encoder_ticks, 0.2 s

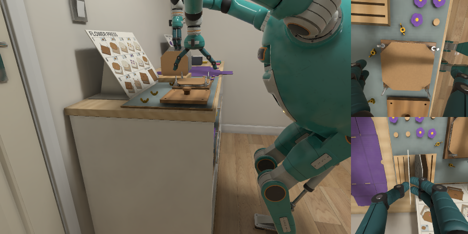R joints 137 74 -95 86 112 -93 -51, 564 -264 986, 0 -1 -100, -1 100 -1, 0, tips 0 -8 145, 12 8 146, -12 8 147. L joints 147 38 -105 100 -60 61 -99, 443 -54 891, 0 -9 -100, -100 -1 0, 126, tips 0 91 135, 12 -90 136, -12 -90 136. Torso joints 365. Base. Camera 295 923 1016, 23 -91 -34, -97 -23 -4
3605,2885,968,3021,3319,992,1469,0,0,-8,145,12,8,146,-12,8,147,3716,2478,849,3187,1363,2746,922,126,0,91,135,12,-90,136,-12,-90,136,365,0,0,2048

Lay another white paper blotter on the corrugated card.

3634,2952,984,3110,3352,974,1505,0,0,-4,144,12,5,145,-12,5,146,3731,2590,894,3286,1383,2652,928,126,0,92,134,12,-90,136,-12,-90,136,365,0,0,2048
